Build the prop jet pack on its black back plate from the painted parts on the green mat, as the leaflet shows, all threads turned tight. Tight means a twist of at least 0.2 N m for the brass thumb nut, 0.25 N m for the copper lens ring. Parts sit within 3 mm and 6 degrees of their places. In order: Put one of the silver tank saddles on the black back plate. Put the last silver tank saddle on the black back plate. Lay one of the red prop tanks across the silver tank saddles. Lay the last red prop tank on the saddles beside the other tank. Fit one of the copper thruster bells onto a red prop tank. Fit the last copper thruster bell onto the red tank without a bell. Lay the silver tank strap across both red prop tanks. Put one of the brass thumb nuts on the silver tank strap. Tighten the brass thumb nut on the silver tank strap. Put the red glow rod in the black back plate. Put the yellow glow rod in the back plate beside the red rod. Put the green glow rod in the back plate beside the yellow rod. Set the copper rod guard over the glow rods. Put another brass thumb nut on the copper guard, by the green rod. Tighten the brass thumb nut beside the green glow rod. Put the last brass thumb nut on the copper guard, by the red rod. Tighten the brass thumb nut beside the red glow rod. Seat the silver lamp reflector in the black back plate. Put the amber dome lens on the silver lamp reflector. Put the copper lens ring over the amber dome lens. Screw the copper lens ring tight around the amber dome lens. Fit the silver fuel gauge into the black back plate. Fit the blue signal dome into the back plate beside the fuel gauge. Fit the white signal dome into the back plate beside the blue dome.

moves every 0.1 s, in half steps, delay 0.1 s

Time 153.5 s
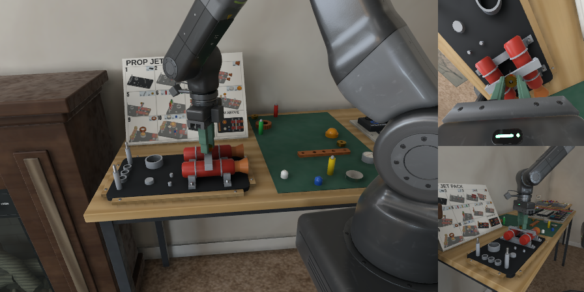C527 R490591418500600500549500587024e521459371

R502498499500600500500
R502498499500600500500
R502498499500600500500
R502498499500600500500
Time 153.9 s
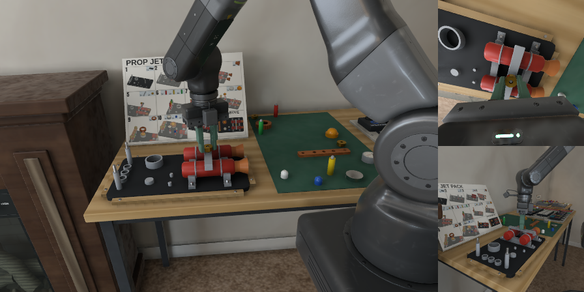C527 R490591418500600500592500539024e521459371

R502498499500600500500
R502498499500588500500
R502498499500566500500
R502498499500552500500
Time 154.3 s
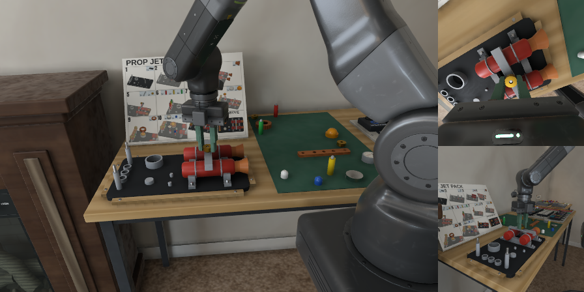C527 R490591418500600500595500468024e521459371

R502498499500546500500
R502498499500546500500
R502498499500548500500
R502498499500548500500
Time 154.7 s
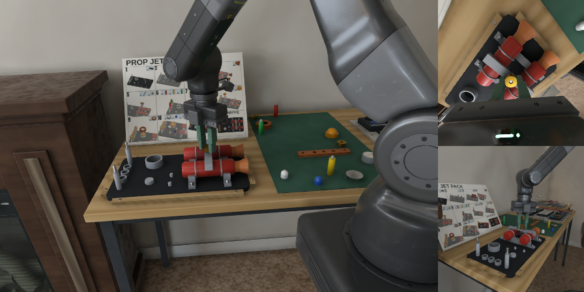C527 R490591418500600500574500433024e521459371

R502498499500548500500
R502498499500540500500
R502498499500528500500
R502498499500496500500
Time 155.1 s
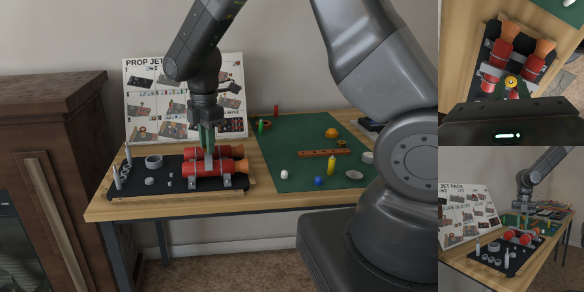C527 R490591418500600500551500414024e521459371

hold
hold
hold
hold
R502498499500516500500
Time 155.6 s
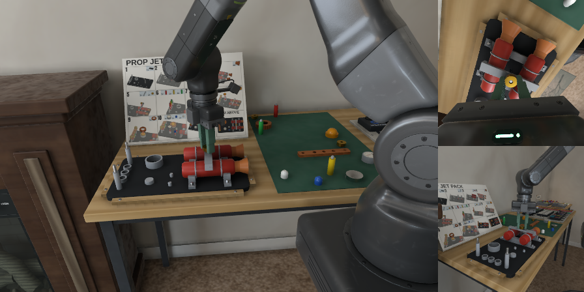C527 R490591418500600500554500416024e521459371

R502498499501536502500
R502498499501548502500
R502498499500546500500
R502498499500530500500
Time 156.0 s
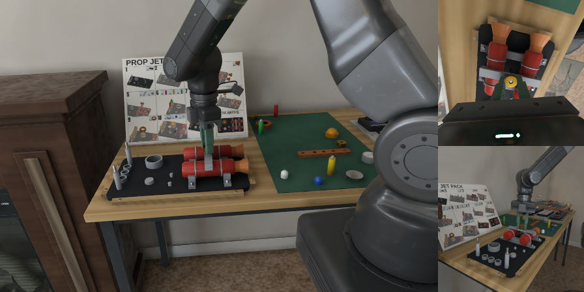C527 R490591418500600500532500405024e521459371

R502498499500514500500
hold
hold
R502498499500524500500
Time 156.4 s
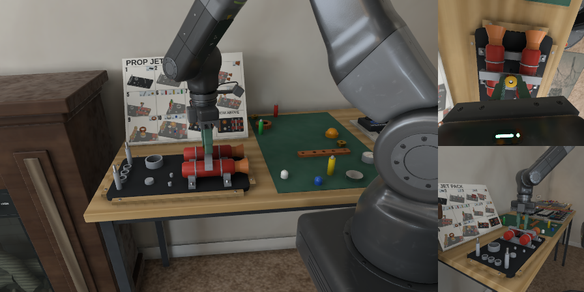C527 R490591418500600500525500403024e521459371

R502498499500544500500
R502498499500550500500
R502498499500546500500
R504498499500530500500
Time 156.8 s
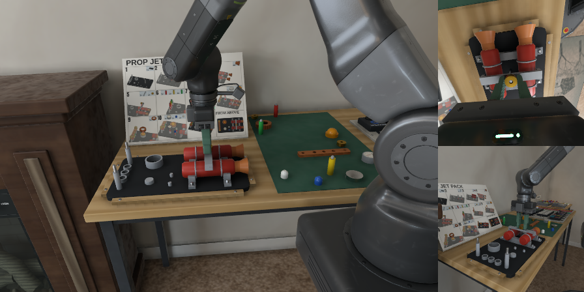C527 R490591418500600500498500400025e521459371

hold
hold
R502498499500502500510
R502498499500502500508
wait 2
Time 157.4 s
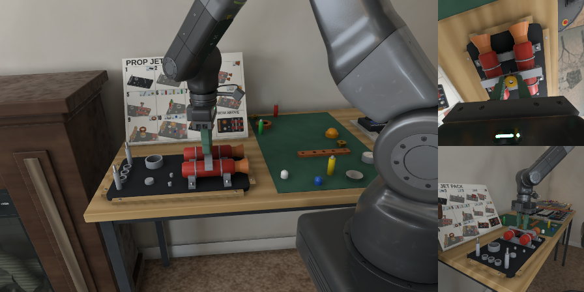C527 R490591418500600500489500401025e521459372

hold
hold
R504496499
R506476504500496500500
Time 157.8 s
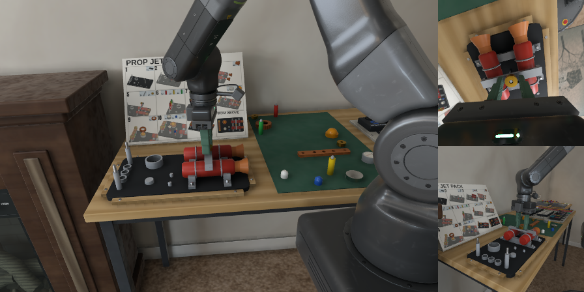C527 R490591418500600500488500401033e521459372

R513456516501492502500
R531456541503484501500
R547470565504474500500
R549484571504468500500
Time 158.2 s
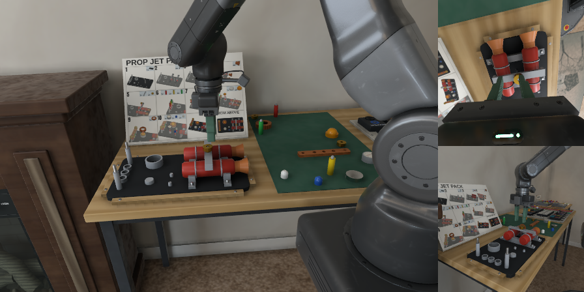C527 R493584423500600501495501400033e526456371

R547490565504464499500
R544494562504464499500
R544496562506464500500
R546498564506462498500
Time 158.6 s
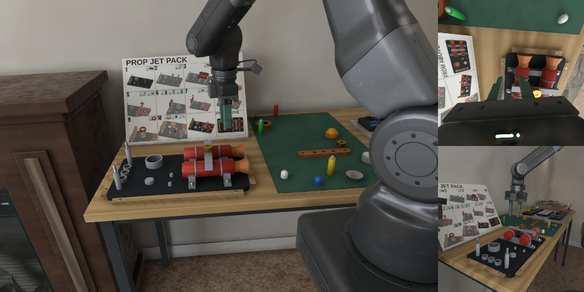C527 R503582438499600503521503402033e531457378

R544498564506462498500
R544498562506464498500
R543498561506464498500
R544496562506464498500
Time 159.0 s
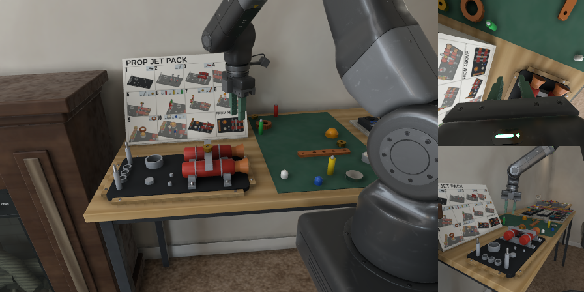C527 R512582453499600507548506412033e535459385

R544496562506464498500
R544498562506462498500
R543498561505462496500
R543498561505464496500
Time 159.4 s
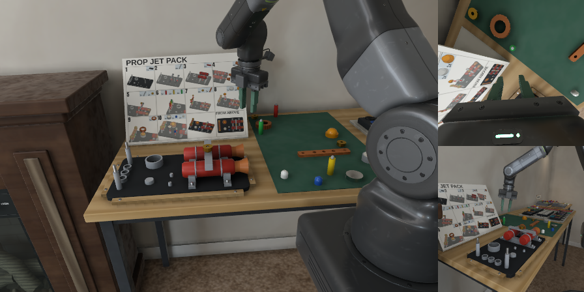C527 R522581469498599510573508432033e539463392

R544496562507464495500
R544496562507464495500
R544498562505464496500
R544498562505464496500
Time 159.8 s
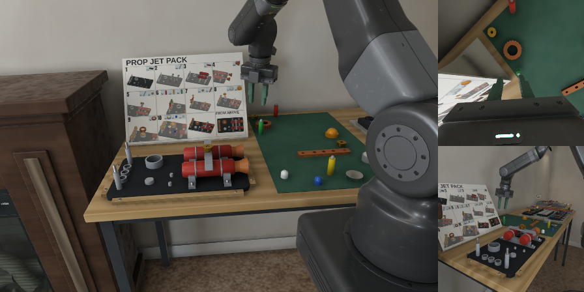C527 R532581483498599514589508455033e543467400

R544498562507464495500
R543498561507464495500
R542500563506464493500
R542504563506464493500
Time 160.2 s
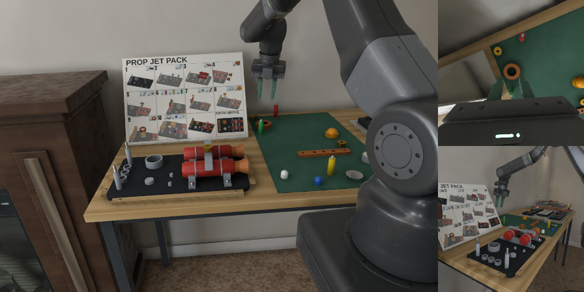C527 R541581497497599517598506482033e547473408

R542508563506464493500
R543518567507466495500
R541530566505472496500
R528538549503482497500
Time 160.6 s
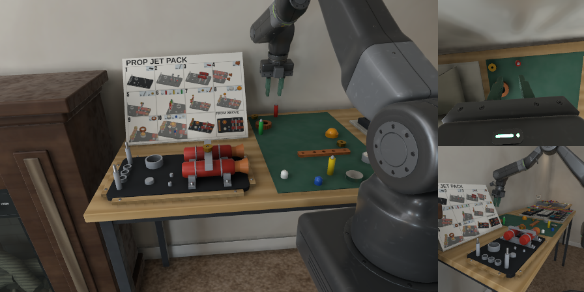C527 R550585512497598520600502508033e552483417

R513538527
R502522510
R501504502502500499500
hold
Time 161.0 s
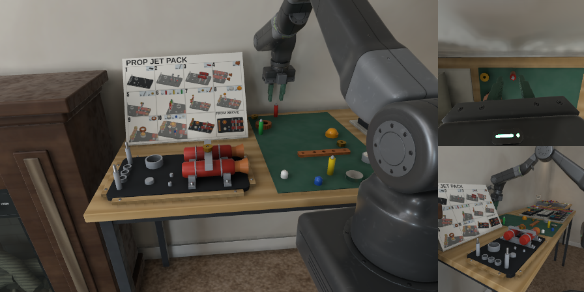C527 R553591518497598520599501514033e553492423

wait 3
R499500498
R497498497
hold
R499498498
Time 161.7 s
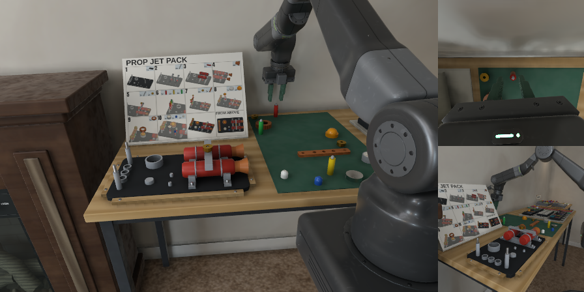C527 R552591518497598521599500514033e553491423

hold
hold
R506522500500502500500
R511546502
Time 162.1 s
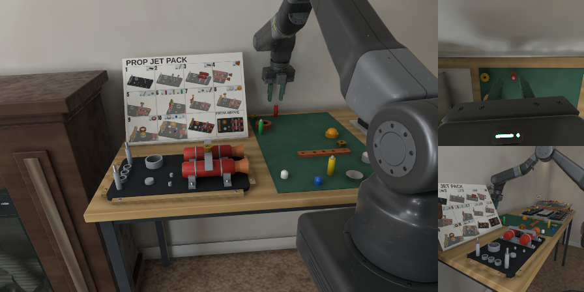C527 R552591518497598521599500514033e553491423

R508550505500502500500
R502536506
R501516502
hold
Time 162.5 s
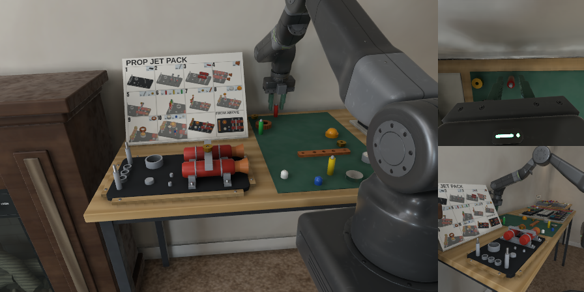C527 R554601519497598521599500512033e553497426

R501498497
hold
R499498498500500500466
hold
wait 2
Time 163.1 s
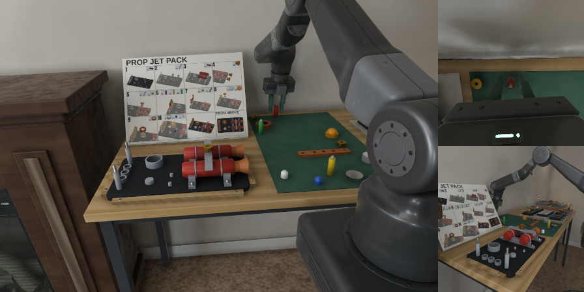C527 R554601519497598521599500512033e553498426

hold
hold
R499496498
R499478498
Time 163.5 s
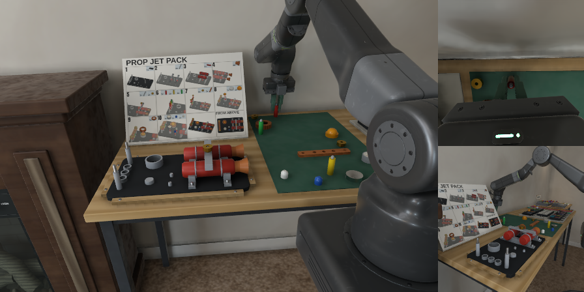C527 R554601519497598521599500512014e553498426

R498456494
R487436477
R472428457
R458436437
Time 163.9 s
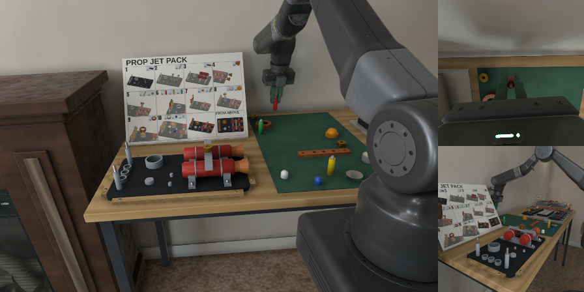C527 R552591516497598521599500512014e553492423

R449450425
R445464419500502500500
R443472415
R442478413
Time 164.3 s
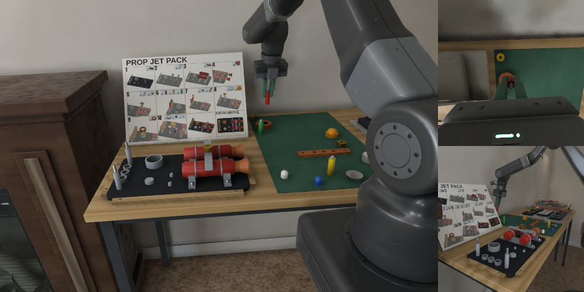C527 R540581500497598521599500511014e548476410

R441480414498502501500
R441480414
R441480414
R441482414
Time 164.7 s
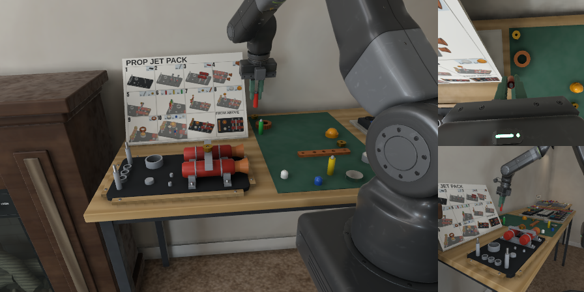C527 R527577481498598521599500510014e543465397

R437486415500502500500
R434490418
R431492422
R427496423
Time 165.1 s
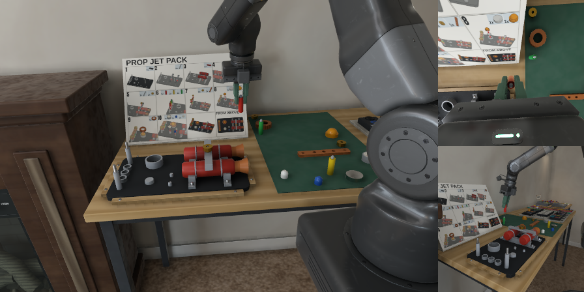C527 R513574462498598521600500509014e538458384

R426498426
R423502429498502501500
R420506432
R418510438
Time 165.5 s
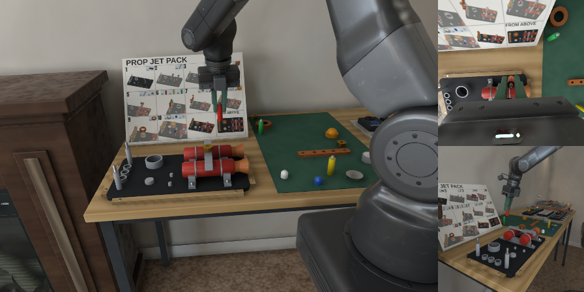C527 R496575446498598521600500508014e531455375

R417514440500502500500
R414516444
R412518446
R414522450
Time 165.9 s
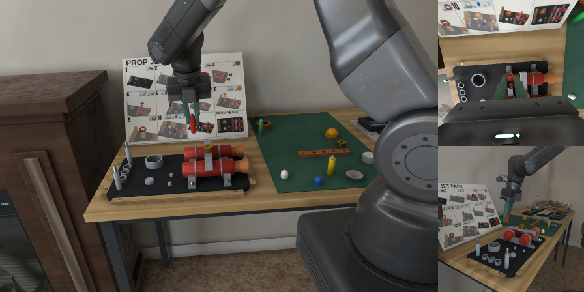C527 R480578435499598521600499507014e522457369

R412522451501502502500
R412522451
R412522451
R413524452
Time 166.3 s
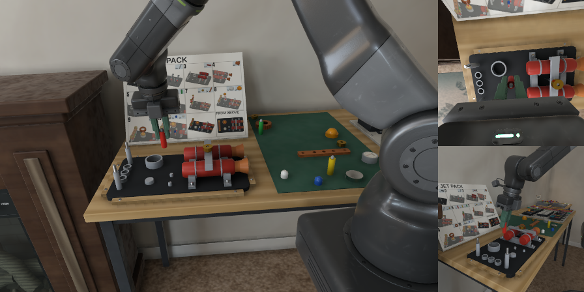C527 R457583422499598521600500506014e510463365

R413526452498502501500
R418528455
R426530458
R447530469
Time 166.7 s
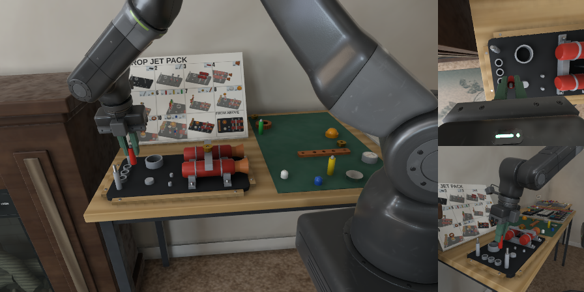C527 R438590412500598521600499505014e498471361

R471528481
R489516494
hold
R502498499
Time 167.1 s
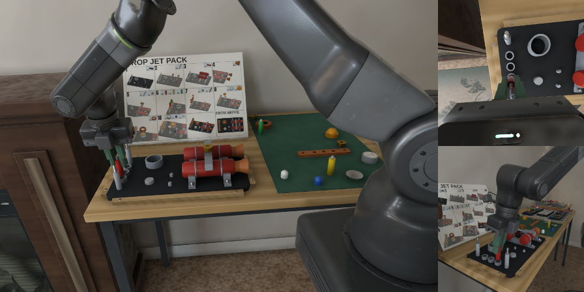C527 R432595409499598521600500505014e492477359

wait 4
R504498500
hold
hold
hold
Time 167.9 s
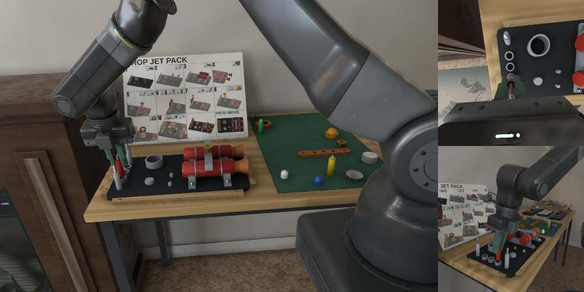C527 R432595409499598521600500505014e492477359

R502502499
R502506499
R502508499502500499500
R502510499
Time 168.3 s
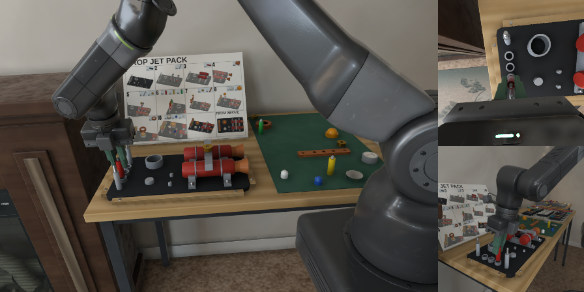C527 R432596409499598521600500505014e491477359

R501510497503500501500
R502508499
R502508499
R502508499
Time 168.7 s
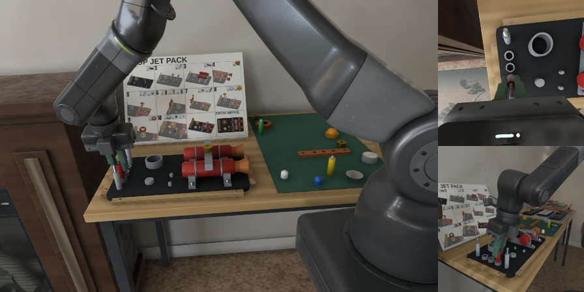C527 R432598409499598522600500505014e490478359

R502504499
R502500499
hold
hold
R502500499500500500515
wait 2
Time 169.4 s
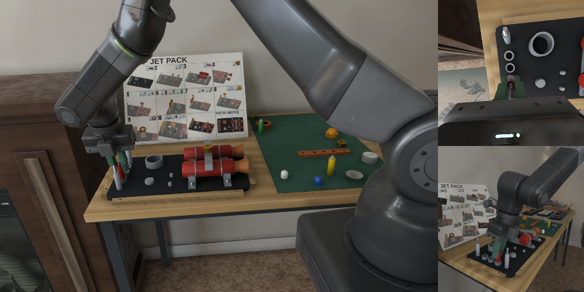C527 R432599409499598522600500505014e490479359

hold
R502492499
R502470493
R510448487
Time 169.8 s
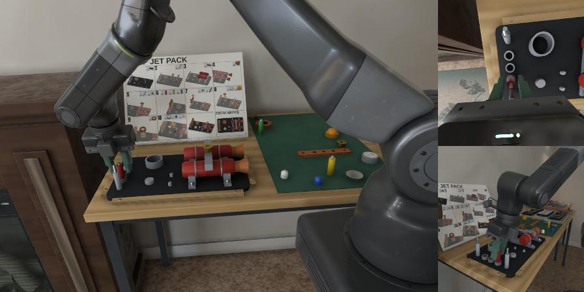C527 R432599409499598522600500505029e490479359

R540444487
R569452490498500501500
R590470495
R603486499496498500500
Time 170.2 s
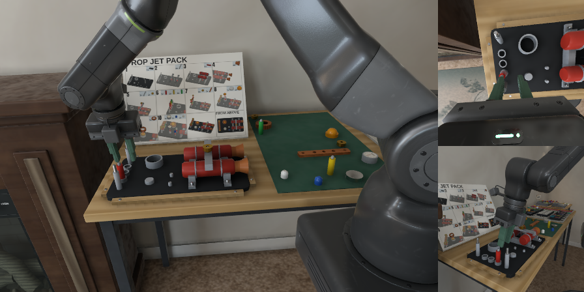C527 R440588407499598522600500506029e499469357

R605494500495498498500
R608496501495498498500
R607500499493498498500
R605500500
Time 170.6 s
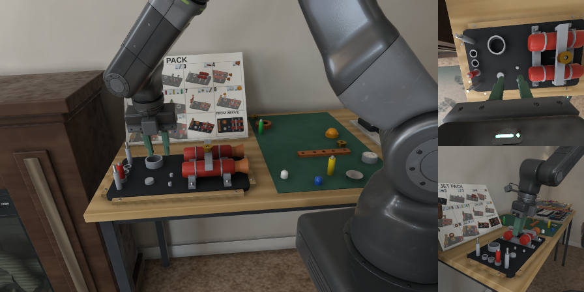C527 R463587407499598518600500507029e511460358

R606500502496500500500
R606500502493498498500
R606498502
R605498500496498500500
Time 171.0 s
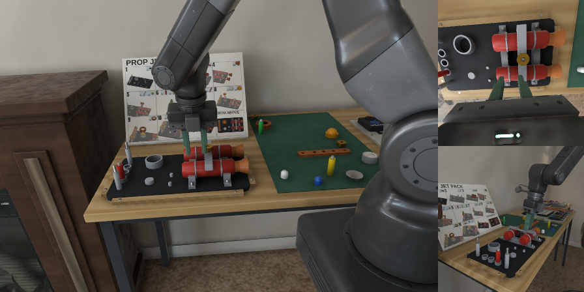C527 R483587407499599514600500508029e522454360

R607500499496498500500
R606500502495500498500
R606498502493500498500
R606498502493498498500
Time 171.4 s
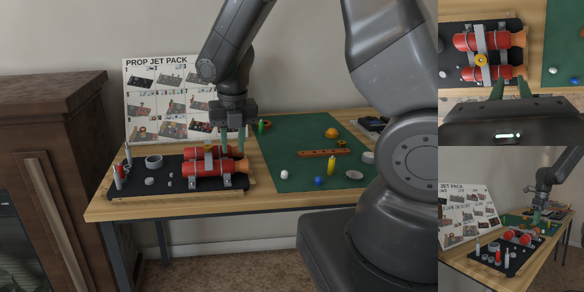C527 R506587408499599511600500509029e533449361

R606500502
R606500502496498500500
R605500500495498498500
R606500502495498498500
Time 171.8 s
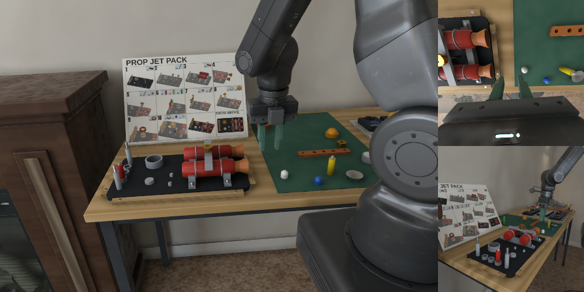C527 R529587409499600506599500511029e545447364

R606500502495498498500
R606502502495500498500
R601506501496500500500
R591512503
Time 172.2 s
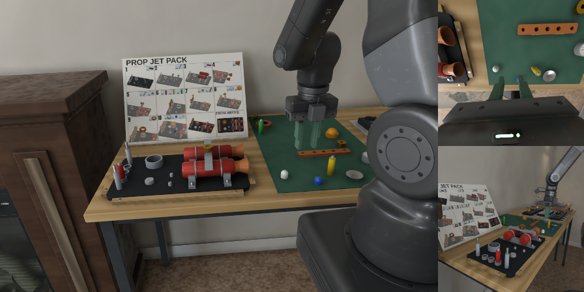C527 R555587409499600502599500512029e555446367

R567518502
R541522501
R518514502
R504504500499500498500
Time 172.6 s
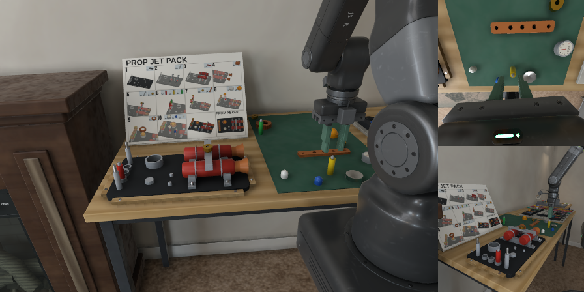C527 R571591409499600500599501512029e561447373

hold
hold
R500500500
hold
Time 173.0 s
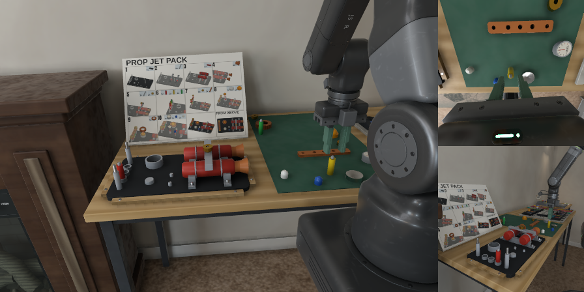C527 R571591410500600500599500512029e561448374

R498500501
hold
hold
R499504498
R499526498
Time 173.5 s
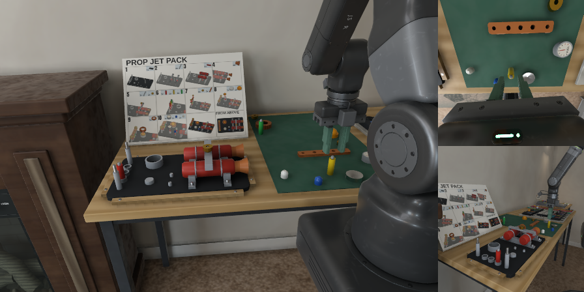C527 R571592410500600500599500512029e561448375

R499546498
R500548500
R502536499
R501518497
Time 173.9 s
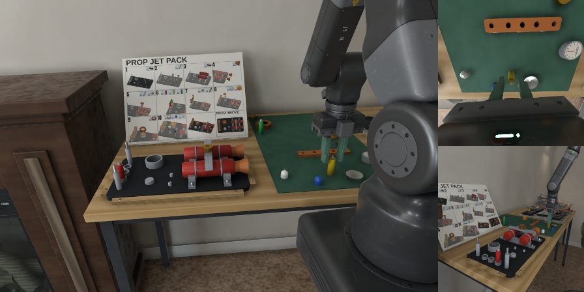C527 R571598410500600500599500512029e559453384

hold
hold
hold
hold
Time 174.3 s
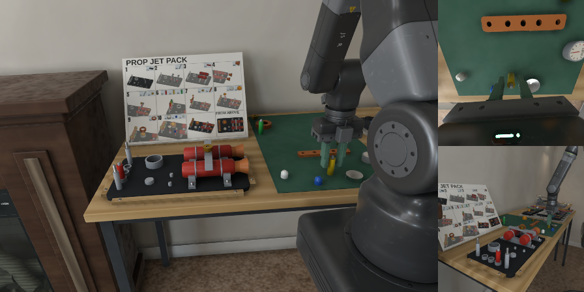C527 R571602410500600500599500512029e559454387

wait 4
R501498497500500500471
hold
hold
R500500500
hold
